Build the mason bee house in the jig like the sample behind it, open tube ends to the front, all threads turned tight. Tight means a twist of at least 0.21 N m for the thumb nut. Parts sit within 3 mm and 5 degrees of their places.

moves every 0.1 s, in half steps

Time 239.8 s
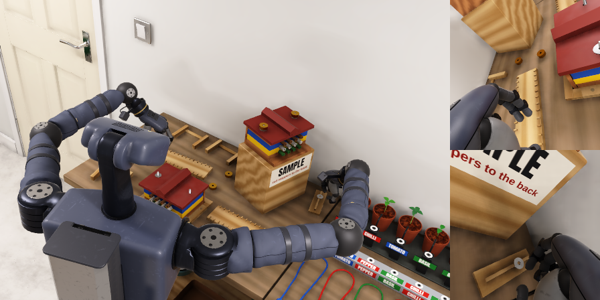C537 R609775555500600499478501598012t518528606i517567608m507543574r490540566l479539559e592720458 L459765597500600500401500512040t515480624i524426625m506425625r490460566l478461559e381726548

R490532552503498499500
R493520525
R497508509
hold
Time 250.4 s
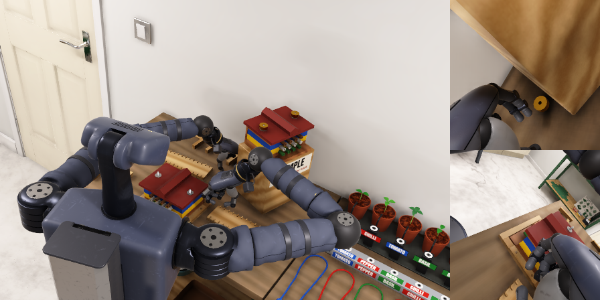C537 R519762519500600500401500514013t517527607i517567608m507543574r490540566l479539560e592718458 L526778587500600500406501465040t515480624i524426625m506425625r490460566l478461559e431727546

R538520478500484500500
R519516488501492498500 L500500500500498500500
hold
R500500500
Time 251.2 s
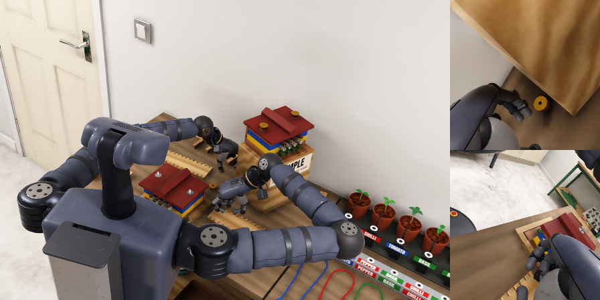C537 R525765516500600500400500507013t517527607i517567608m507543574r490540566l479539560e593720453 L526778587500600501407501464040t515480624i524426625m506425625r490460566l478461559e430726546

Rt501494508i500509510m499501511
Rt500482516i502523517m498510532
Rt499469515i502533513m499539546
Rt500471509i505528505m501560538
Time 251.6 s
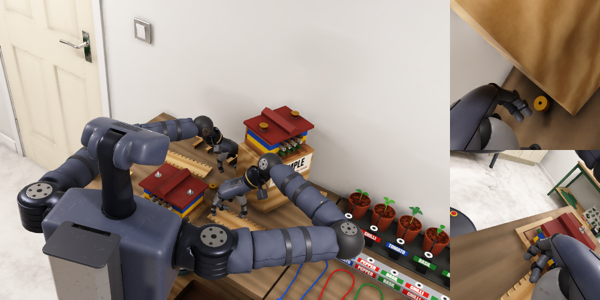C537 R525765516500600500400500507062t517503624i519597626m504564616r490540566l479539560e593720453 L526778587500600501407501464040t515480624i524426625m506425625r490460566l478461559e430726546

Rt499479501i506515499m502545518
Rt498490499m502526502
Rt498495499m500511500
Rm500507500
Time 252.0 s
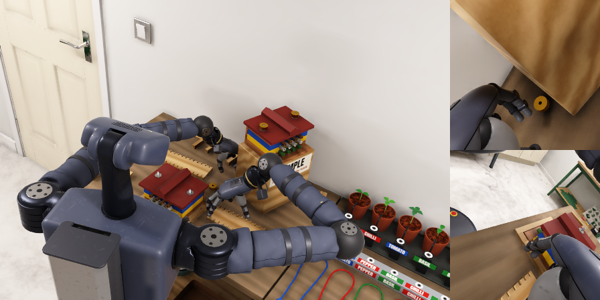C537 R524765516500600500400500507096t515488623i524606624m506604625r490540566l479539560e593720453 L526778587500600501407501464040t515480624i524426625m506425625r490460566l478461559e430726546

Rm500504500
Rt500508501i500488501m500489500 L506498502498498499500
Rt500517501i500484501 L514494503492492497500
Ri500486500m500488500 L525490503486484493500
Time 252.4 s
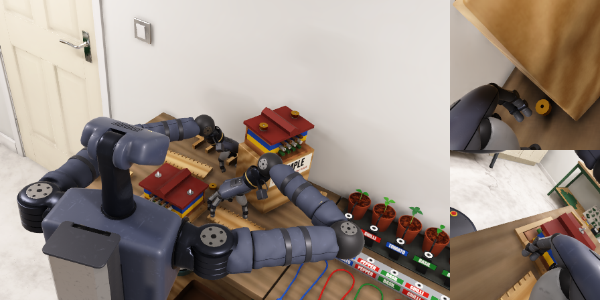C537 R524765516500600500400500507079t516500624i524592625m506596626r490540566l479539560e593720453 L528777587502600497408501461040t515480624i524426625m506425625r490460566l478461559e432726545

Rt500513500i500488500m500489500 L532492501482478491500
R500500500t499514500i500487500m500488500 L533494497480478491500
Rt499515500i500487500m500488500 L535494492481476489500
Rt500513500i500489500m500488500 L529500490484480490500
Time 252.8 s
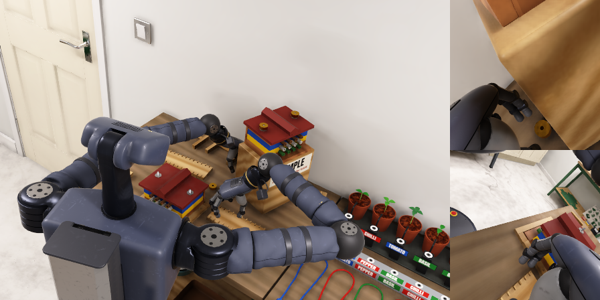C537 R525765516500600500400500507048t515516624i524577625m506582626r490540566l479539560e593720453 L536776585511598484416501446040t515480624i524426625m506425625r490460566l478461559e439727542

Rt500503500i500495500m500489500 L519512490489488494500
Rt500502500i500497500m500495500 L509514493495494496500
Rt500498500m500499500
Rt500504499i500497499m500499499r500500499l500500499
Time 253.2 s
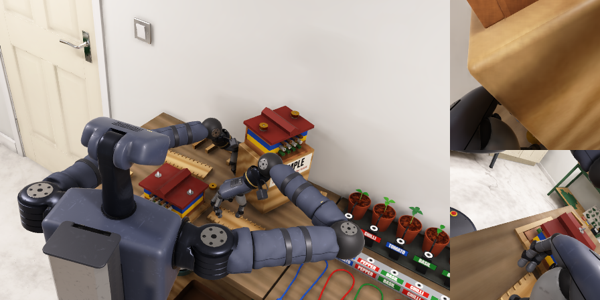C537 R525765516500600500400500507040t515519624i524573625m506575626r490540566l479539560e593720453 L538778584514597481418501442040t515480624i524426625m506425625r490460566l478461559e441729541

Rt500502500i500499500m500498500r499500500l500499500 L500500500500500500500
Rt500502500i500499500m500498500l500500499 L500500500
Rt501505499i499497500m500496499r500500498l500500498
Rt500502500i500499500m500499500r500500501l500501500 L493492502
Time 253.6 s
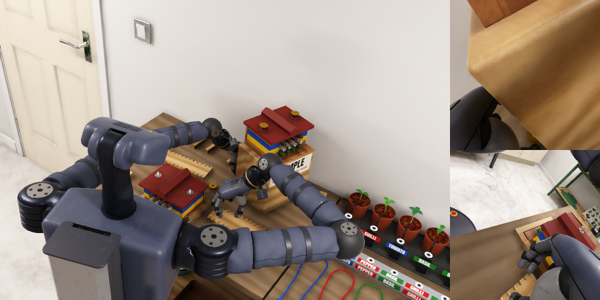C537 R525765516500600500400500507032t515523624i523570625m506571625r490540564l479539558e593720453 L538778584514597481418501442040t515480624i524426625m506425625r490460566l478461559e441729541

Rt500499500i500501500l500500501 L483478505e481482512
Rm500502501 L470458512
Rm500501500 L455440518
L447426523
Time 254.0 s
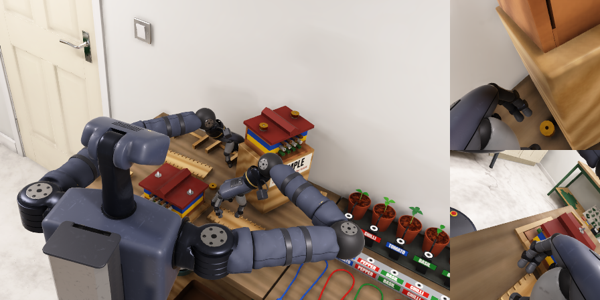C537 R525765516500600500400500507036t515521624i524572625m506572625r490540566l478539560e593720453 L531768587514597481418501442040t515480624i524426625m506425625r490460566l478461559e434724545

L442418525
L454416528
L474418529
L494430523
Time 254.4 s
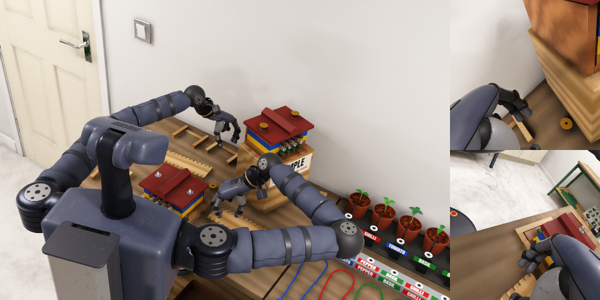C537 R524765516500600500400500507036t515521624i524572625m506572625r490540566l478539560e593720453 L522750593515597481418501442040t515480624i524426625m506425625r490460566l478461559e428716547

L504450512
L507472505
hold
L500496500
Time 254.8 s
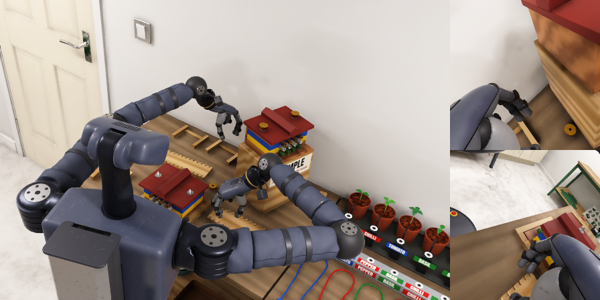C537 R525765516500600500400500507036t515521624i524572625m506572625r490540566l478539560e593720453 L523745594514597481418501442040t515480624i524426625m506425625r490460566l478461559e432713545

hold
L500500500
L496508499e490498503
L489520496e476504508
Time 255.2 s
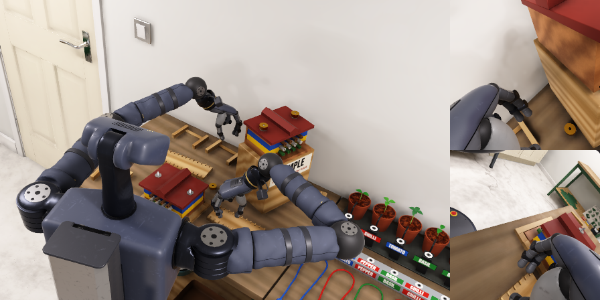C537 R525765516500600500400500507036t515521624i524572625m506572625r490540566l478539560e593720453 L523746594514597481418501442040t515480624i524426625m506425625r490460566l478461559e431712545

L491542490500498500500
L502568482
L525584473499500497500
L545586472
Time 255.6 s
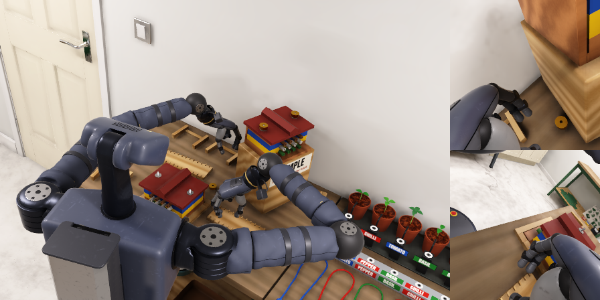C537 R524765516500600500400500507036t515521624i524572625m506572625r490540566l478539560e593720453 L525761590515597481419501442040t515480624i524426625m506425625r490460566l478461559e427719547

L557582472
L558574475
L548562479e547522477
L530546488e534518483
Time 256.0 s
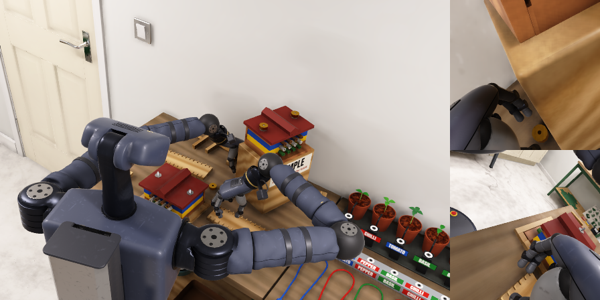C537 R525765516500600500400500507036t515521624i524572625m506572625r490540566l478539560e593720453 L537776585515597480419501442040t515480624i524426625m506425625r490460566l478461559e438727543

L515524495e517514489
L505510498e506504496
hold
hold
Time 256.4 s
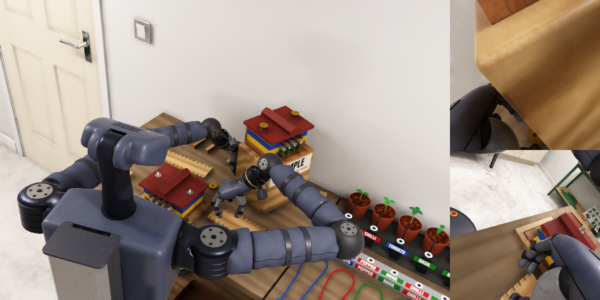C537 R524765516500600500400500507036t515521624i524572625m506572625r490540566l478539560e593720453 L538778584516597481419501442040t515480624i524426625m506425625r490460566l478461559e440728542

hold
L501508498
L501516498
L501522496
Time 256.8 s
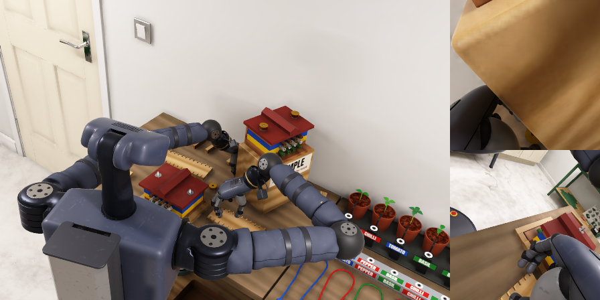C537 R524765516500600500400500507036t515521624i524572625m506572625r490540566l478539560e593720453 L538780584516597481419501442040t515480624i524426625m506425625r490460566l478461559e441729541

L501522496
L501520496
L501514498
L500506500
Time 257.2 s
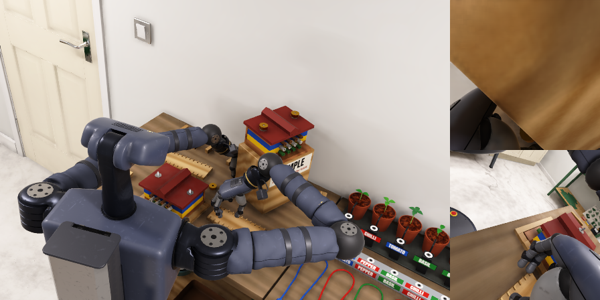C537 R525765516500600500400500507036t515521624i524572625m506572625r490540566l478539560e593720453 L538784584515597481419501442040t515480624i524426625m506425625r490460566l478461559e441731541

hold
hold
Lt500496500i500504500m500504500
Lt500495500i500505500m500505500
hold
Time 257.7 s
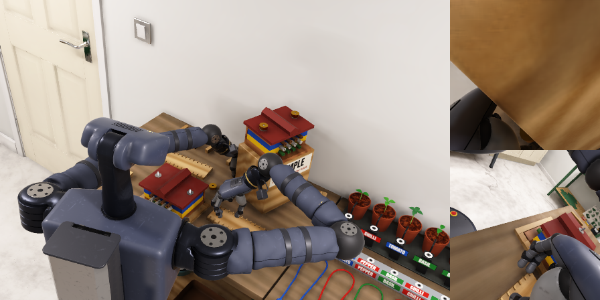C537 R525765516500600500400500507036t515521624i524572625m506572625r490540566l478539560e593720453 L538784584516597481419501442032t515477624i524430625m506429625r490460566l478461559e441732541

Lt500496500i500505500m500505500
Lt500497500i500504500m500505500
Lt500497500i500505500m500505500
Lt500496500i500505500m500505500
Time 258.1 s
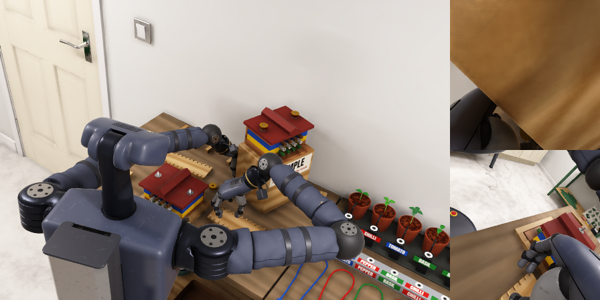C537 R525765516500600500400500507036t515521624i524572625m506572625r490540566l478539560e593720453 L538784584516597481419501442024t515474624i524435625m506435625r490460566l478461559e441732541

Lt500496500i500505500m500505500
Lt500501500i500503500m500499500
Lt500495499m500502499
Lt501488497i499503499m500504498r500500497l501500498
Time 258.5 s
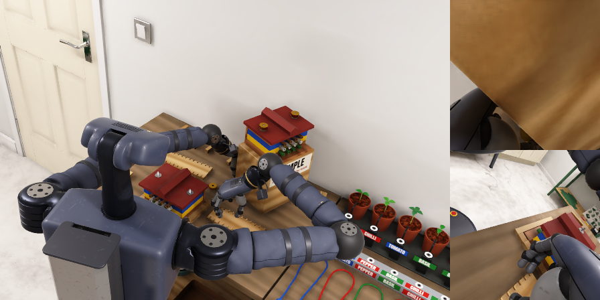C537 R525765516500600500400500507036t515521624i524572625m506572625r490540566l478539560e593720453 L538784584516597481419501442022t515473624i524437626m506436625r490460566l478461559e441731541

Lt501486496i499504498m500506498
L498498499t501490497m500504498r500500497l501500497
L496480500t500490498i499506498m500506498r500500497
L491458501r500500497l500500498
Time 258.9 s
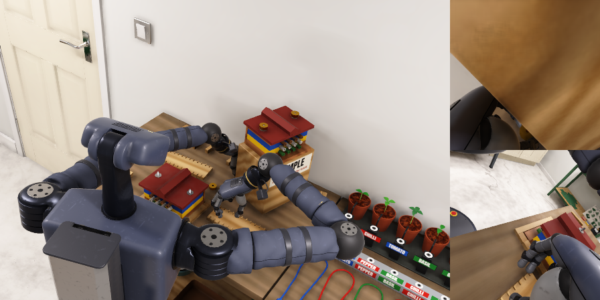C537 R525765516500600500400500507036t515521624i524572625m506572625r490540566l478539560e593720453 L538781584516597481419501442020t515472624i524437625m506436625r490460562l479461556e440731541

L478432501500498500500r500500497l500500498
L463418497
L443416487t501487497m499506498r500499497l500499498
Re500502500 L426424475500498500500t501486496i499506499m499507498l500499498e401450532
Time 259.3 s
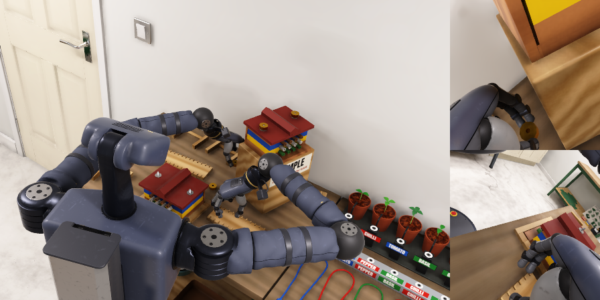C537 R525765516500600500400500507036t515521624i524572625m506572625r490540566l478539560e593720453 L529765582516597481419502441020t515472624i524438625m506436625r491460559l479460554e429723547

L412438466t501485496l500499498e392450526
Re501496498 L406452459498498499500i499507498m500508497r499499498l500499498
L405466450497498501500
L406470444497498501500r499499499l500499499
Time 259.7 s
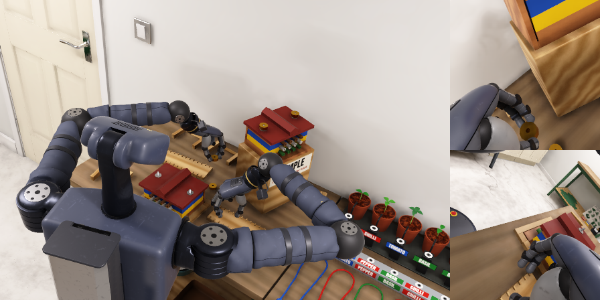C537 R524765516500600500400500507036t515521624i524572625m506572625r490540566l478539560e593720453 L509755572516597482421502439019t515471624i524438625m506436625r490459556l478459551e405713550

L409480434497498501500
L418482427497496501500r500498499
L436482414499496502500
L455482402499496502500
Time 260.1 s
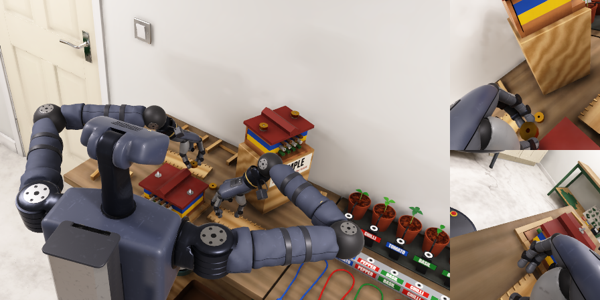C537 R524765516500600500400500507036t515521624i524572625m506572625r490540566l478539560e593720453 L493751556517597482423502436020t515471624i524438625m506436625r490457556l478458551e386710548

L480486399
L498492408497498503500e510476497
L510504433497498503500
L511512457499498502500
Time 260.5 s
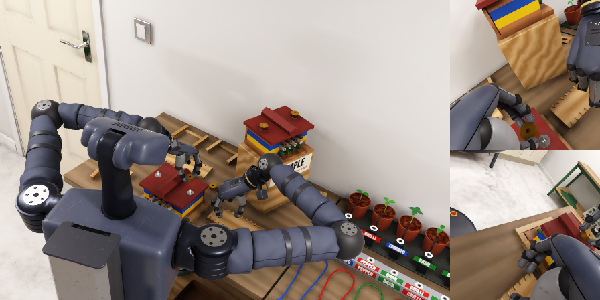C537 R525765516500600500400500507036t515521624i524572625m506572625r490540566l478539560e593720453 L493750539516597482424500435019t515471624i524438625m506436625r490457556l478458551e386705548

L508510479
hold
hold
hold
hold
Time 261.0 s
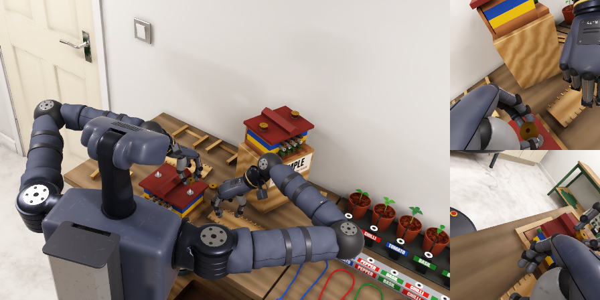C537 R524765516500600500400500507036t515521624i524572625m506572625r490540566l478539560e593720453 L493751537516597482424500435019t515471624i524438625m506436625r490457556l478458551e387706548

L498502499502500501500
L496504499506500502500
L495504496508500501500
L495504496508500501500
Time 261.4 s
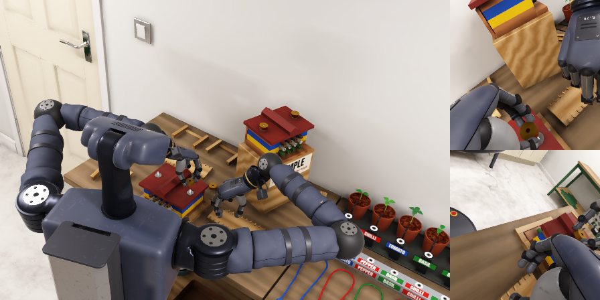C537 R524765516500600500400500507036t515521624i524572625m506572625r490540566l478539560e593720453 L493752537515598486424502435019t515471624i524438625m506436625r490457556l478458551e388705548

L497508497506500502500
L498510499
L500510500
L500510500
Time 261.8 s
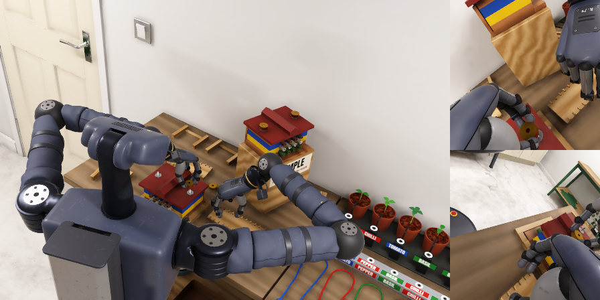C537 R525765516500600500400500507036t515521624i524572625m506572625r490540566l478539560e593720453 L492754537514598487424503435019t515471624i524438625m506436625r490457556l478458551e388706548

L500510500
L500510500
L500510500
L501510498
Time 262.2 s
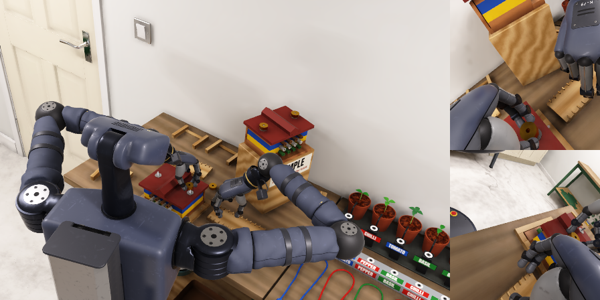C537 R524765516500600500400500507036t515521624i524572625m506572625r490540566l478539560e593720453 L492756537514598487424502435019t515471624i524438625m506436625r490457556l478458551e388707548

L500510500
L500510500
L500510500
L498512499
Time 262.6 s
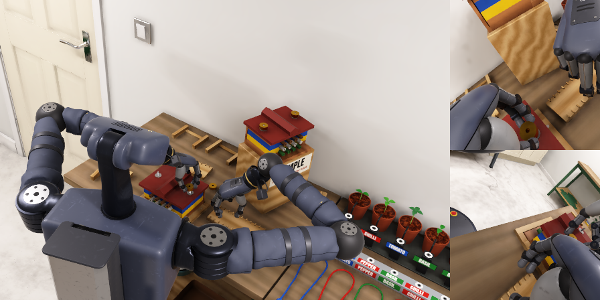C537 R524765516500600500400500507036t515521624i524572625m506572625r490540566l478539560e593720453 L492758537515598488424503435019t515472624i524438625m506437625r490457556l478458551e388708549

L500516500
L500500500
hold
hold
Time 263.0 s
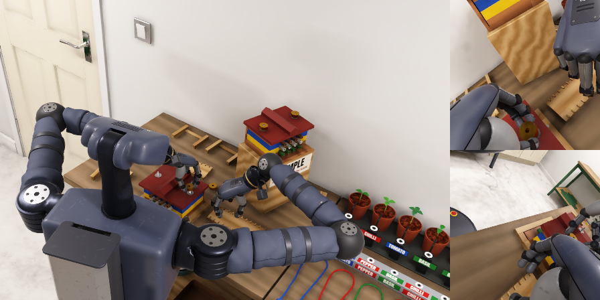C537 R525765516500600500400500507036t515521624i524572625m506572625r490540566l478539560e593720453 L493758537514598487424503435019t515472624i524438625m506437625r490457556l478458551e388708549

L500500500
hold
hold
L500502500
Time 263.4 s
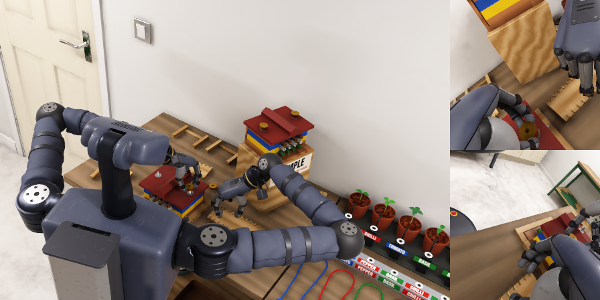C537 R524765516500600500400500507036t515521624i524572625m506572625r490540566l478539560e593720453 L492758537514598487424503435019t515472624i524438625m506436625r490457556l478458551e388708549

L500504500
L498508499
L498510499
L498514499
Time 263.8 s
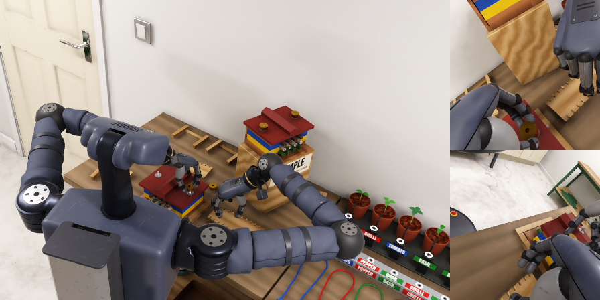C537 R524765516500600500400500507036t515521624i524572625m506572625r490540566l478539560e593720453 L492758537515598488424503435019t516472624i524438625m506437625r490457556l478458551e388709549

L498516499499502502500
L500500500500500500500
hold
hold
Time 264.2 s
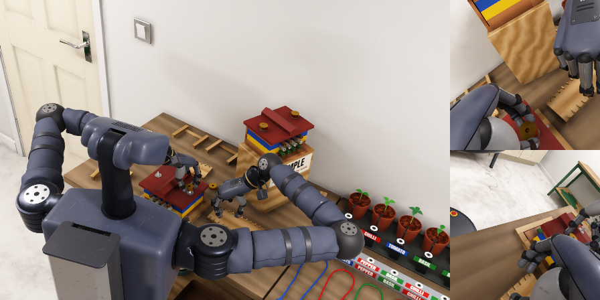C537 R524765516500600500400500507036t515521624i524572625m506572625r490540566l478539560e593720453 L493758537515598488424503435019t516472624i524438625m506437625r490457556l478458551e388709549

hold
hold
hold
L500492500499502502500
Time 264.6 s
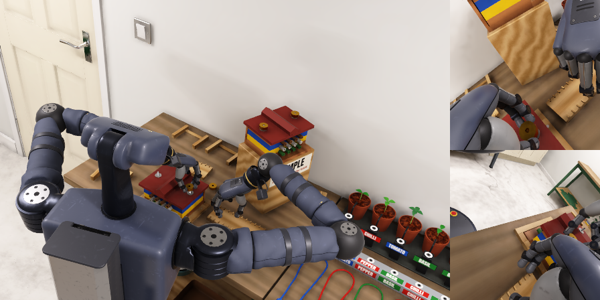C537 R524765516500600500400500507036t515521624i524572625m506572625r490540566l478539560e593720453 L492758537515598488424503435019t516472624i524438625m506437625r490457556l478458551e388709549

L500482500
L500476500
L500476500
L500478500
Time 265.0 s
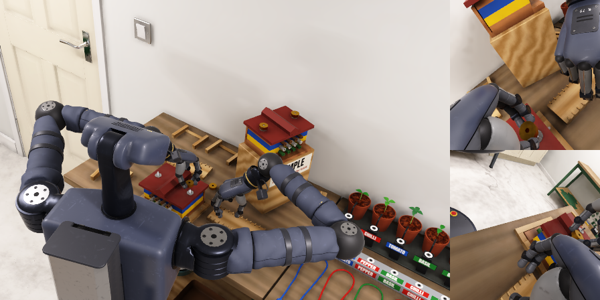C537 R524765516500600500400500507036t515521624i524572625m506572625r490540566l478539560e593720453 L493753537514598487424503435019t516472624i524438625m506436625r490457556l478458551e388707548

L500480500
L500488500
hold
hold
Lt499485496i498506498m500507498
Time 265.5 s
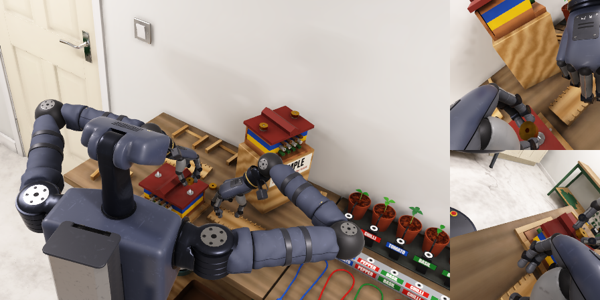C537 R524765516500600500400500507036t515521624i524572625m506572625r490540566l478539560e593720453 L493751537514598487424502435019t516472624i524438625m506436625r490457556l478458551e388705548

L501502498499500502500
L501504496500500506500
L504504495501500509500
L504506495501500509500
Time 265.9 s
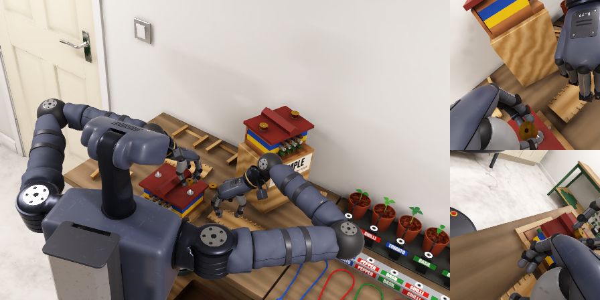C537 R524765516500600500400500507036t515521624i524572625m506572625r490540566l478539560e593720453 L493752536510599487424500435019t514471624i524438625m506436626r490457556l478458551e390704548

L503508497
L500510500
L497510501
L498510499
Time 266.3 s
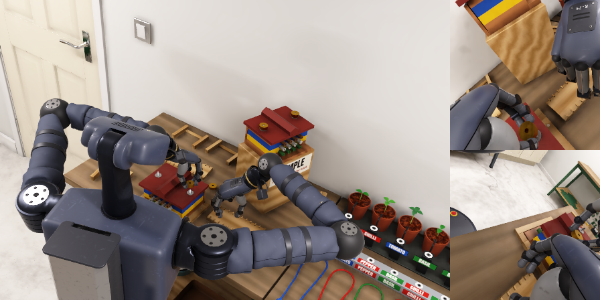C537 R524765516500600500400500507036t515521624i524572625m506572625r490540566l478539560e593720453 L493754536508599488424498435019t514471624i524438625m506436626r490457556l478458551e392705548

L500510500t502486496m500508497
L501510498
L500510500
L500510500
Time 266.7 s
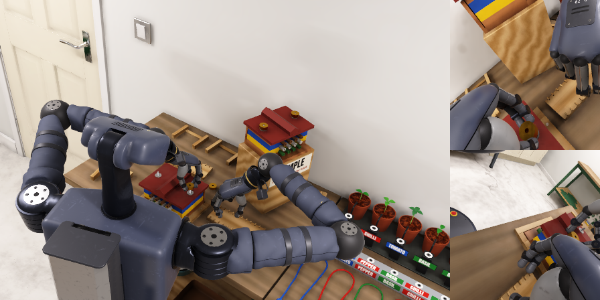C537 R525765516500600500400500507036t515521624i524572625m506572625r490540566l478539560e593720453 L493756536508599488424498435019t515471624i524438625m506436626r490457556l478458551e392706549

L500510500
L500510500
L500510500
L500512500
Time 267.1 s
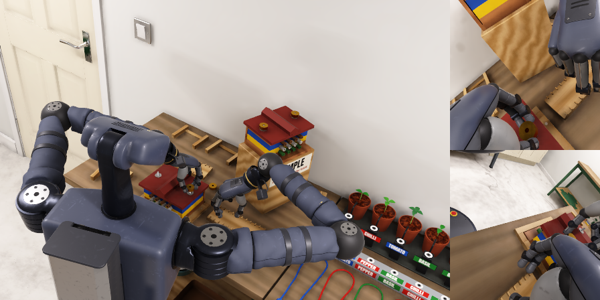C537 R524765516500600500400500507036t515521624i524572625m506572625r490540566l478539560e593720453 L493758536508599488424498435019t515471624i524438625m506436625r490457556l478458551e392707549

L498514499e503496499
L500498500e500498500
hold
hold
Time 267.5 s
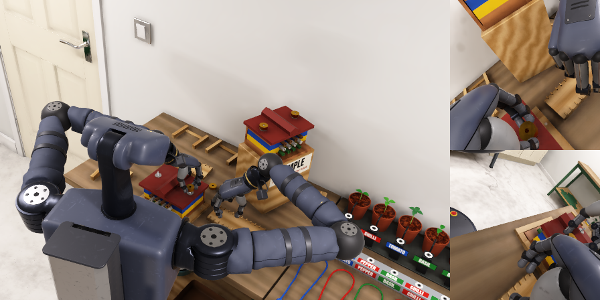C537 R525765516500600500400500507036t515521624i524572625m506572625r490540566l478539560e593720453 L493758536508599488424498435019t516472624i524438625m506436625r490457556l478458551e392707549

hold
L498500499
hold
L498502499t500489497i499504499m500506498
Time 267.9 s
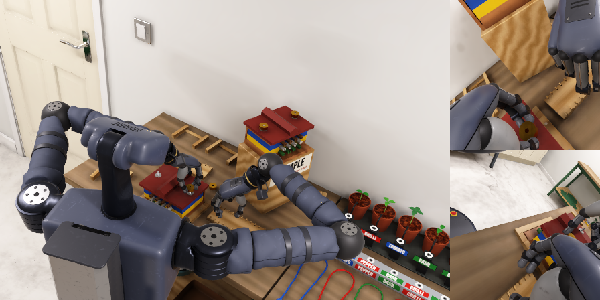C537 R525765516500600500400500507036t515521624i524572625m506572625r490540566l478539560e593720453 L493758536508599488424498435019t515472624i524438625m506436625r490457556l478458551e392707549

L497506501t499490497
L497512501502500501500
L497516501t499488497i499505499
L497518501t500487497m500507498
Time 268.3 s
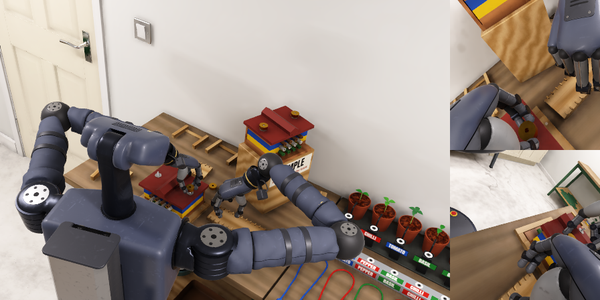C537 R524765516500600500400500507036t515521624i524572625m506572625r490540566l478539560e593720453 L493758536509599489424499435020t515472624i523438625m506436625r490457556l478458551e392708549

L499498502t500485496i499506498
Li499508497
Lt501488497m500505498
Li499507498
